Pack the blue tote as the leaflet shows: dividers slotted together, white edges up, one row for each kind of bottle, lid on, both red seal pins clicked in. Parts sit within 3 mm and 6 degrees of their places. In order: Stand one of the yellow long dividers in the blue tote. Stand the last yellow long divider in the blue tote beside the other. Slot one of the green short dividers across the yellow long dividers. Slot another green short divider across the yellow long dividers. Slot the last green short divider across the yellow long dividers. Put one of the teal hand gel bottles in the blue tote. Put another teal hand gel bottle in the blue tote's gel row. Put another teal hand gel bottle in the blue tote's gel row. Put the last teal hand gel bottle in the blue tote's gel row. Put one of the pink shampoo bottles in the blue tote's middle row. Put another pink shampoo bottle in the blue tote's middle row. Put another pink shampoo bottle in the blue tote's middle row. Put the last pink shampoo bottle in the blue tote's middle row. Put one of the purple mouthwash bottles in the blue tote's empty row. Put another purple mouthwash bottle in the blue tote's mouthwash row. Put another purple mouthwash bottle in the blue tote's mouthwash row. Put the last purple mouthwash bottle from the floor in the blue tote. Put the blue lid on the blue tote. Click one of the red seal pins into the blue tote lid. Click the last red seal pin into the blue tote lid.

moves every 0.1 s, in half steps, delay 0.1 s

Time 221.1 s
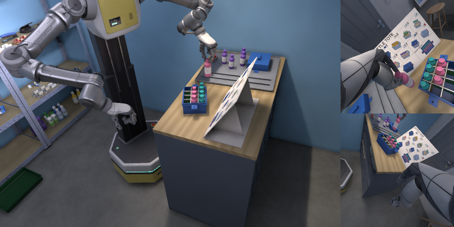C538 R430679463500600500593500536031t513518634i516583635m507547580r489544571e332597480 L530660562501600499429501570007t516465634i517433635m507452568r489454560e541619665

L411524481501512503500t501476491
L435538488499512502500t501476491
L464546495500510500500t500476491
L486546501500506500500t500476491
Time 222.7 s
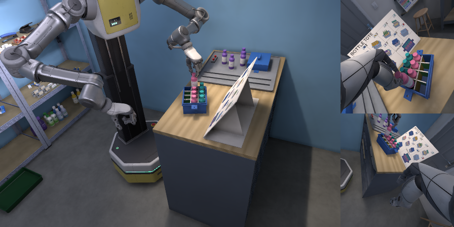C538 R430679463500600500593500536031t513518634i516583635m507547580r489544571e332597480 L516678559500600498436501577007t516465634i517433635m507452568r489454560e533632663

L499540502t500476491
L499548502t500476491
L498548503t500476491
L501542503t500476491
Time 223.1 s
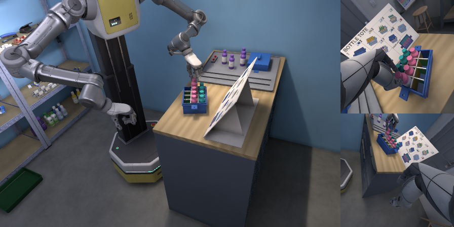C538 R430679463500600500593500536031t513518634i516583635m507547580r489544571e332597480 L516688559500600499436501577007t516465634i517433635m507452568r489454560e530636664

L501534503t500476491e494508499
L498522503t500476491
L499510502t500476491
Lt499488496i502512496
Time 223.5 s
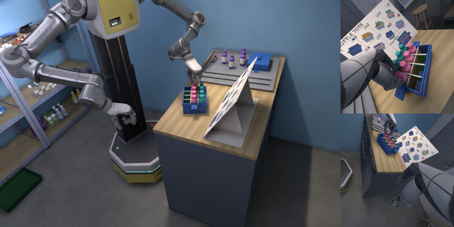C538 R430679463500600500593500536031t513518634i516583635m507547580r489544571e332597480 L516694559500600499436501577007t516465634i517433635m507452568r489454560e529637664

Lt500501500i500501500
L499496502i500499500
hold
Lt500499500i500499500
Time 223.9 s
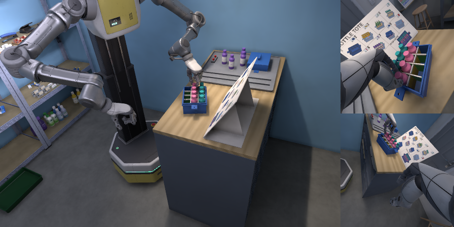C538 R430679463500600500593500536031t513518634i516583635m507547580r489544571e332597480 L516694559500600498436501577011t516468634i516431635m507452568r489454560e529637664

Lt500501500
Lt499504500i500496500
hold
hold
Lm500501505r500502505
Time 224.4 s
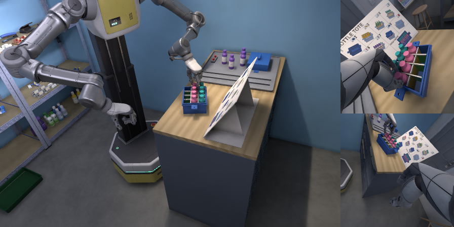C538 R430679463500600500593500536031t513518634i516583635m507547580r489544571e332597480 L516693559500600498436501577016t515471634i516427635m507452568r489454560e529637664

L501484505500498500500m500501506
L506460510500496500500m500500506r500501507
L518446524500492500500m499499505r500501506
L538444550502488501500t500501500m499499504r500501506
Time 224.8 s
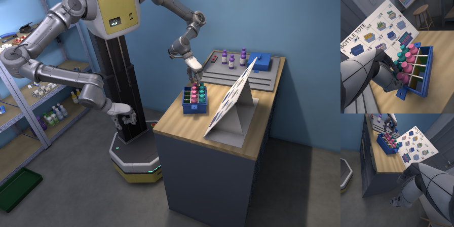C538 R430679463500600500593500536031t513518634i516583635m507547580r489544571e332597480 L517688560500600498435501576017t515472634i516426635m507452574r489456566e530634666

L559454571502486501500m500500502e524440562
L569474581501486498500m500500502e519434575
L572492587501486498500m500500502e509434581
L572500587500488500500m500500502e503432580
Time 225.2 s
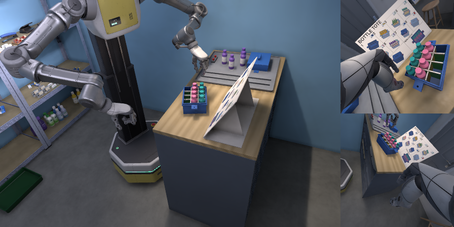C538 R430679463500600500593500536031t513518634i516583635m507547580r489544571e332597480 L530680575500600499427501569018t515472634i517426635m507452577r489457571e534621682

L573504586500488500500m500500502e498430575
L573504586500488500500
L573504586500488500500
L571504585501490498500m500501501
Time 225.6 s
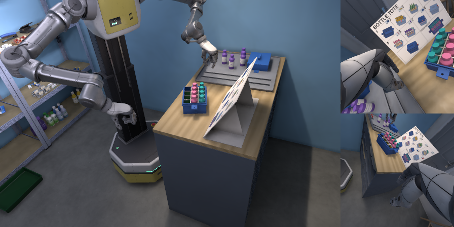C538 R431679463500600500593500536031t513518634i516583635m507547580r489544571e332597480 L546681594500600499422500562017t515472634i517426635m507452579r489457571e533606698

L572502587501488498500
L570502586500488500500e492432537
L571504585500488500500e494434531
L573504586501488498500
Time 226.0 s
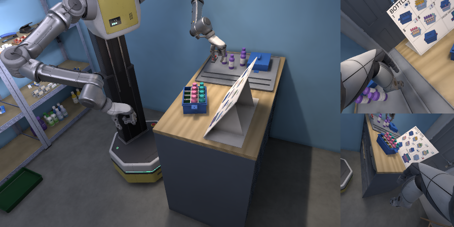C538 R431679463500600500593500536031t513518634i516583635m507547580r489544571e332597480 L561682612500600499417500555017t515472634i517426635m507453580r489457571e531591706

L571504585501488498500
L570502584500488500500
L567504580500490500500
L559506571501490498500
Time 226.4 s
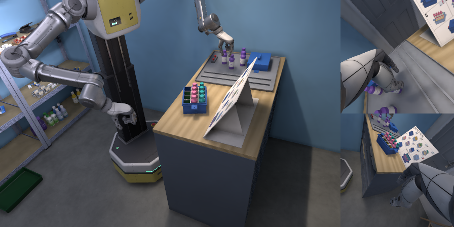C538 R431679463500600500593500536031t513518634i516583635m507547580r489544571e332597480 L577683630499600500412500548017t515472634i517426635m507453580r489457571e528582711

L544510555501490498500
L531514539501492498500
L517514523
L506506510
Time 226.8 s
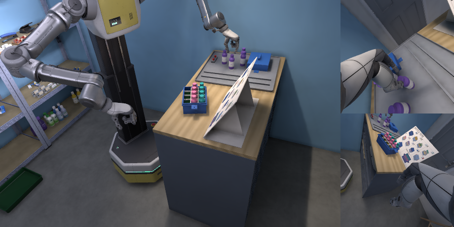C538 R431679463500600500593500536031t513518634i516583635m507547580r489544571e332597480 L587686640500600500410500543017t515472634i517426635m507453580r489457571e527583712

hold
hold
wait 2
L496498500
hold
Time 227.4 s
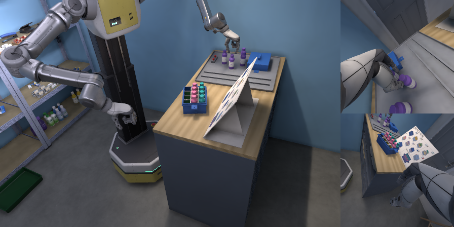C538 R431679463500600500593500536031t513518634i516583635m507547580r489544571e332597480 L587687641500600500410500543017t515472634i517426635m507453580r489457571e527583712

L496498500
hold
hold
hold
L497512501
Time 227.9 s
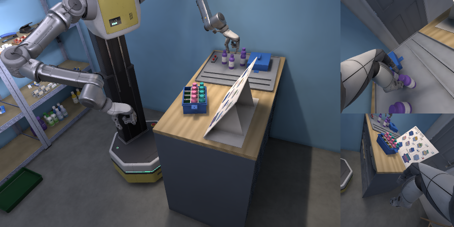C538 R431679463500600500593500536031t513518634i516583635m507547580r489544571e332597480 L587687641500600500410500543017t515472634i517426635m507453580r489457571e527583712

L497524501
L497528501
L497524501t500499500i500502500e501524494
L499516502t501496500i500505500
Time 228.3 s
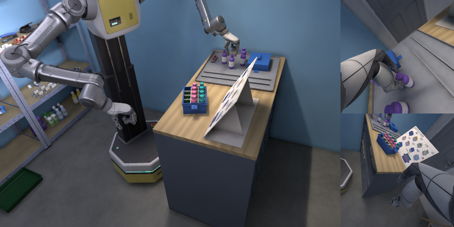C538 R431679463500600500593500536031t513518634i516583635m507547580r489544571e332597480 L587693641500600500409500543017t515472634i517427635m507453580r489457571e526589712

hold
L497500501t501496500i500505500
Lt500497500i500505500
Lt500497500i500505500
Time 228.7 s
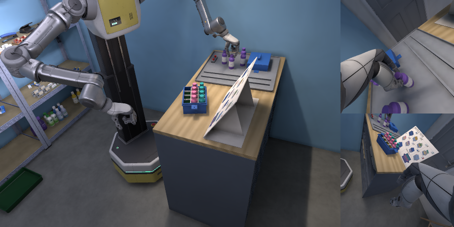C538 R431679463500600500593500536031t513518634i516583635m507547580r489544571e332597480 L587694641500600500410500543010t515468634i517431636m507453580r489457571e526590711

Lt500497499i500505498
Lt501487496i502514495m500500498r500500498
L497494501t502478492i504522491m500500496r500500497
L496472495t502475491i504523491r500500497
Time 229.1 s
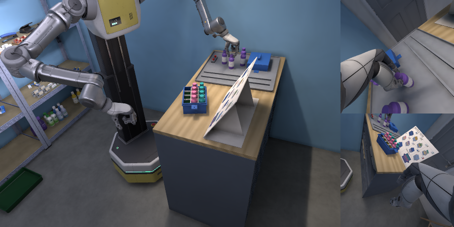C538 R431679463500600500593500536031t513518634i516583635m507547580r489544571e332597480 L587694641500600500410500543008t516467634i517434635m507453578r489456569e526590711

L491450483500504500500t502475492i504523491m500500497r500500497
L479442456500508500500t502476492i504524491m500500497r500500497
L470444428500508500500t502476492m500500497r500500497
L462456409500508500500t502476491m500500497r500500497
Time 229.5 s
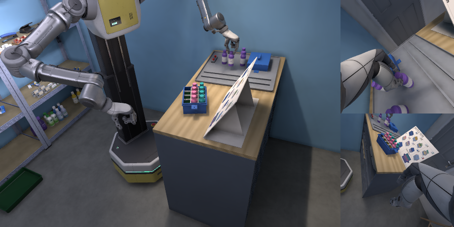C538 R431679463500600500593500536031t513518634i516583635m507547580r489544571e332597480 L583683632500600500411500546007t516466634i517434635m507453574r489456566e529582709

L460468401500508500500t502476491m500500497r500499497
L457476399499510502500t502476491m500500497r500499497e527532460
L456476401499510502500t502477491m500500497
L452476403500508500500t502477492m500500497r500499498
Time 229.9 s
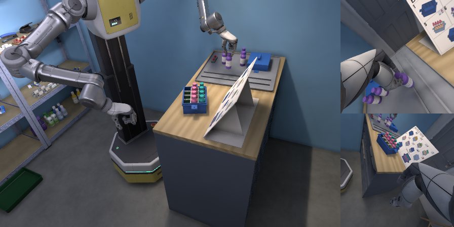C538 R431679463500600500593500536031t513518634i516583635m507547580r489544571e332597480 L574678610500600500415500552007t516466634i517434635m507453571r489455562e535588702

L449476404500508500500t502477492m500499498
L445476404500508500500t502477492m500499498r500499499
L444474405500510500500t502477492m500499499r500499499
L440476408500510500500t502477492e524546431
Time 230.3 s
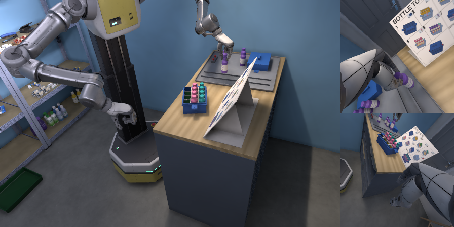C538 R431679463500600500593500536031t513518634i516583635m507547580r489544571e332597480 L563673589500600500418500557008t516466634i517434635m507452568r489454561e539600691

L436476410500508500500t502477492
L434476414500508500500t502477492
L430476416499510502500t502477492
L429476418499508502500t502477492
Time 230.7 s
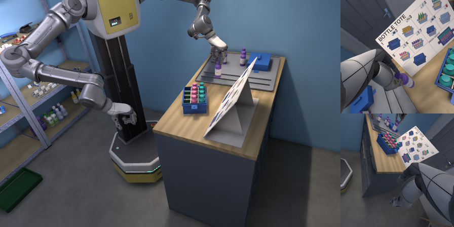C538 R431679463500600500593500536031t513518634i516583635m507547580r489544571e332597480 L549668570500600500422500562008t516466634i517434635m507452568r489454560e543610674

L426476420500508500500t502477492e510540406
L422476423500508500500t502477492e505536404
L420476426500510500500t501477492i504524490e498534402
L418476430500510500500t501477492e493532399
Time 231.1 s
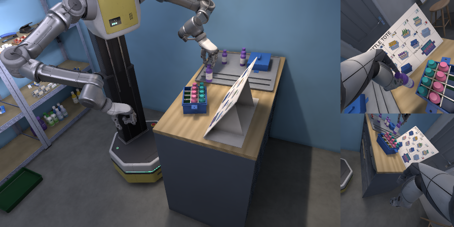C538 R431679463500600500593500536031t513518634i516583635m507547580r489544571e332597480 L533663553500600500426500567008t516466634i517434635m507452568r489454560e543618655

L415478431500508500500t501477492e490530397
L413480434500508500500t501477492e484526396
L414486437499508502500t501476491e478524402
L422500444499510502500t501476491e473524415
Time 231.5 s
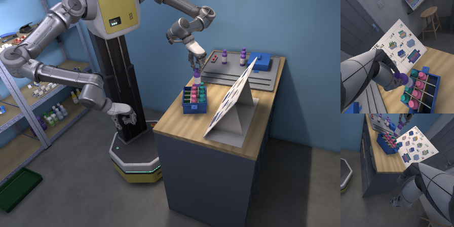C538 R430679463500600500593500536031t513518634i516583635m507547580r489544571e332597480 L514660538500600500430500572008t516466634i517434635m507452568r489454560e540625633

L433514452500510500500t501476492e473524431
L451532465500508500500t501477492e475522456
L466544478498506499500t501477492e478522478
L482546492497506501500t501476491
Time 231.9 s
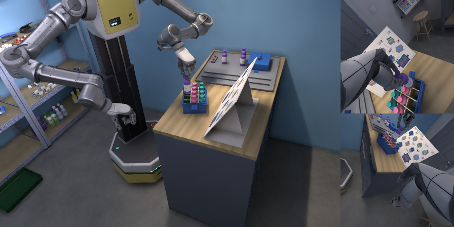C538 R430679463500600500593500536031t513518634i516583635m507547580r489544571e332597480 L503666529500600501435500576008t516467634i517434635m507452568r489454560e534630622

L492540498t501476491
L499524502499502502500t501476491
Lt501476492
Lt501477492
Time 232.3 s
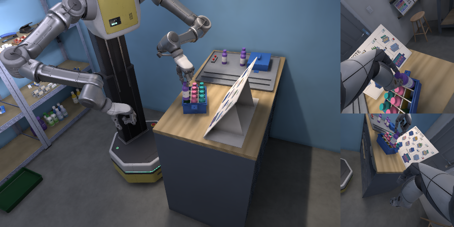C538 R430679463500600500593500536031t513518634i516583635m507547580r489544571e332597480 L502672528500600500436499577008t516466634i517434635m507452568r489454560e533632623

Lt501477492
Lt501476491
Lt501476491
L501498505t501476492
L503498506t501477492
Lt501477492
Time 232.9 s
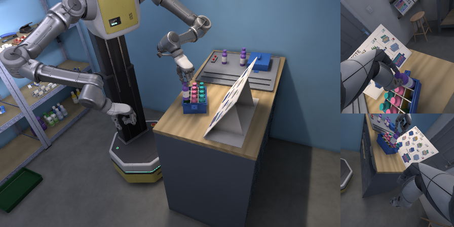C538 R430679463500600500593500536031t513518634i516583635m507547580r489544571e332597480 L502672529500600500436500577008t516467634i517434635m507452568r489454560e533632624

Lt501476491
Lt501476491
Lt501476491
L501500503t501477492
L501508503498500499500t501477492
L501516503t501477492
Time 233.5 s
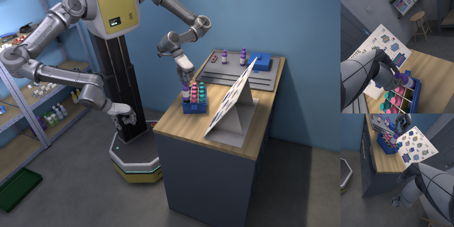C538 R430679463500600500593500536031t513518634i516583635m507547580r489544571e332597480 L502672529500600500436500577008t516466634i517434635m507452568r489454560e533632624

L498520503t501476492
L498522503t501476492
L501524503t501476492
L501528503498500499500t501476491e496506502
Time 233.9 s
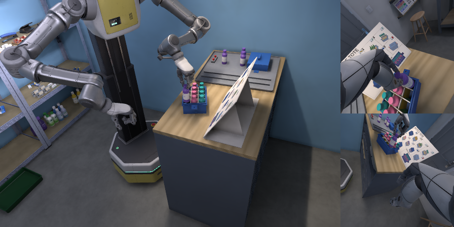C538 R430679463500600500593500536031t513518634i516583635m507547580r489544571e332597480 L502677529500600500436500577008t516467634i517434635m507452568r489454560e531635626

L501538503t501476491
L501546503t501476491
L501548503t501476491
L498544503t501477492
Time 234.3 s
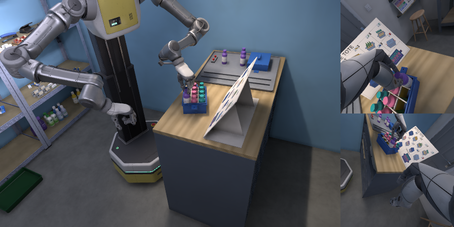C538 R430679463500600500593500536031t513518634i516583635m507547580r489544571e332597480 L502686528500600499436501577008t516466634i517434635m507452568r489454560e529638627

L498534503t501477492
L500524504t501477492
L501512503t500477491
Lt500486496i503515495
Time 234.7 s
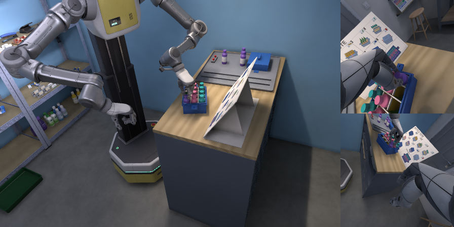C538 R430679463500600500593500536031t513518634i516583635m507547580r489544571e332597480 L502694529500600499436501577008t516466634i517434635m507452568r489454560e527640628

Lt500498499i500503499
Lt500501500i500499500
hold
Li500499500
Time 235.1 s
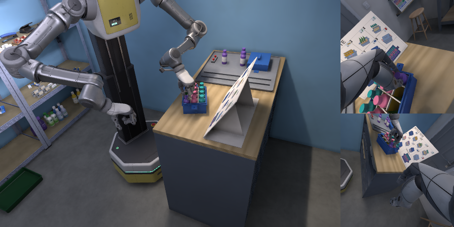C538 R430679463500600500593500536031t513518634i516583635m507547580r489544571e332597480 L502694529500600499436501577011t515469634i516432636m507452568r489454560e527640628

Lt500501500
Lt500503500i500496500
Lt499505500i500494500m500500502r500502504
Li500495500m500501508r500501506
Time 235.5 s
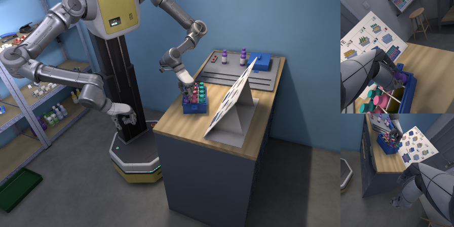C538 R430679463500600500593500536031t513518634i516583635m507547580r489544571e332597480 L502694529500600499436501577016t515471634i517428636m507452568r489454561e527640628

Lt500501500i500498500m499500508r500501507
Lm499500507r500501506
Lr500501505
Lm500500502
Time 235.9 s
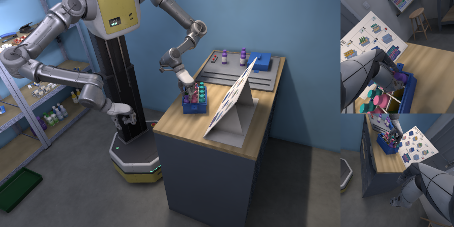C538 R430679463500600500593500536031t513518634i516583635m507547580r489544571e332597480 L502694529500600499436501577018t515472634i517426636m506452577r489456569e527640628

Lm500500502
Lm500500502r500500501
L501488505m500500502e507490495
L502466508500496500500e513484494
L510452522500492500500
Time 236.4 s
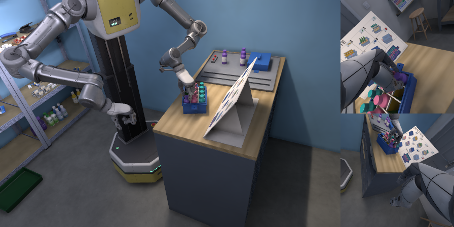C538 R430679463500600500593500536031t513518634i516583635m507547580r489544571e332597480 L503692529500600499436501577017t515472634i517426636m507453579r489456571e528638628

L527454550500490500500m500500501
L543468578502488501500
L552484594502486501500e526478584
L553496600500488500500e523474592
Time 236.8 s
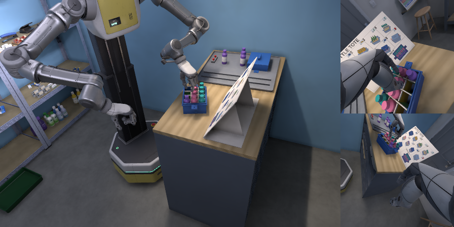C538 R430679463500600500593500536031t513518634i516583635m507547580r489544571e332597480 L509683540500600499430501571017t515472634i517426636m507453580r489456571e533635641

L554500598500488500500e519470596
L554500595502488501500e514466596
L554500595502488501500e511460594
L553500597501488498500e508454595
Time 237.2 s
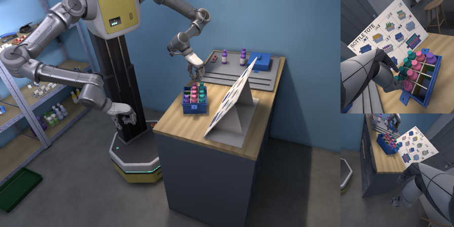C538 R430679463500600500593500536031t513518634i516583635m507547580r489544571e332597480 L521683561500600499424500565017t515472634i517426636m507453580r489456571e536627663

L553500597501488498500e505450593
L553500597500488500500e501444591
L553500597500488500500e499436587
L554500595500488500500
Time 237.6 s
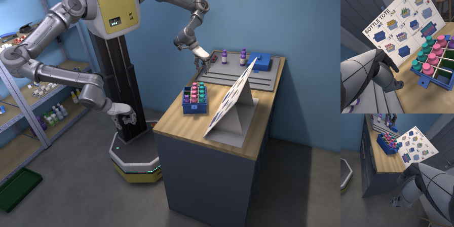C538 R430679463500600500593500536031t513518634i516583635m507547580r489544571e332597480 L533684582500600499418501558017t515472634i517426636m507453580r489456571e537615683

L554500595500488500500
L553500597500488500500
L553500597501488498500
L554500595501490498500e489420551
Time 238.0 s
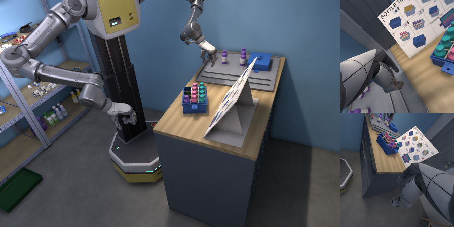C538 R431679463500600500593500536031t513518634i516583635m507547580r489544571e332597480 L544684602500600499413500550017t515472634i517426636m507453580r489456571e534599699

L553500597500488500500e491416541
L551498596500488500500
L552498594500488500500
L554498595500488500500
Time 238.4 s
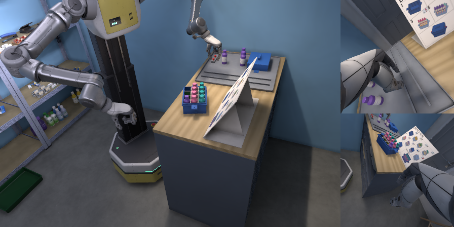C538 R431679463500600500593500536031t513518634i516583635m507547580r489544571e332597480 L556684623500600500410500543017t515472634i517426636m507453580r489456571e531581708

L553500597500488500500
L551500596500488500500
L552500594501488498500
L549502591503488499500
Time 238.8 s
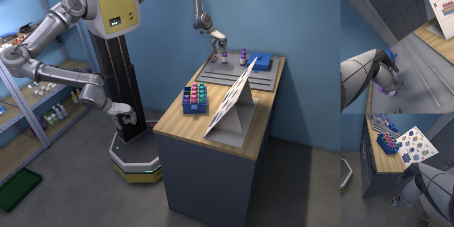C538 R431679463500600500593500536031t513518634i516583635m507547580r489544571e332597480 L568684643500600499406500534017t515472634i517426636m507453580r489456571e528569711

L544504580502490501500e498470499
L534506566500492500500
L523510548501492498500
L513512533
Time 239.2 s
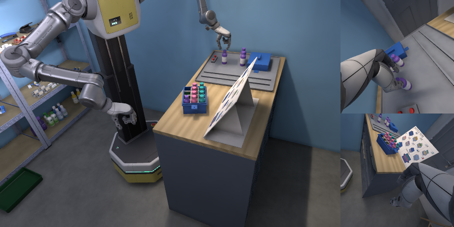C538 R431679463500600500593500536031t513518634i516583635m507547580r489544571e332597480 L577686659500600500404500528017t515472634i517426636m507453580r489456571e527565712

L505506515
hold
hold
hold
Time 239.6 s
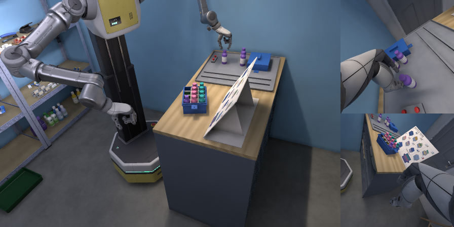C538 R431679463500600500593500536031t513518634i516583635m507547580r489544571e332597480 L578687662500600500404500526017t515472634i517426636m507453580r489456571e527566712

hold
hold
L497496498
hold
hold
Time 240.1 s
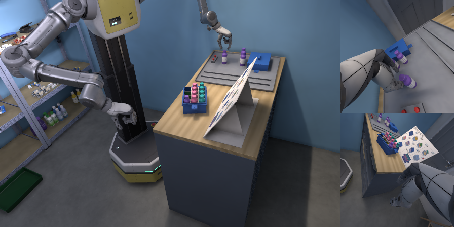C538 R431679463500600500593500536031t513518634i516583635m507547580r489544571e332597480 L578687661500600501404500526017t515472634i517426636m507453580r489456571e527566712

L497512501
L497524501498498499500
L497528501
L497524501i499502500
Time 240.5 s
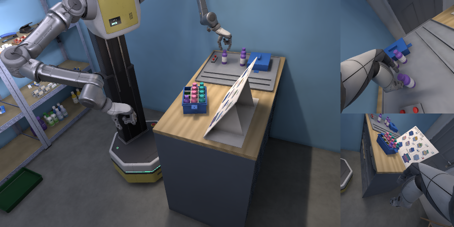C538 R431679463500600500593500536031t513518634i516583635m507547580r489544571e332597480 L578691661500600500403500525017t515472634i517426636m507453580r489456571e526571713

L497516501t501496501i500506500
L497506501500500500500
Lt501496500i501506500
Lt501494500i500506500
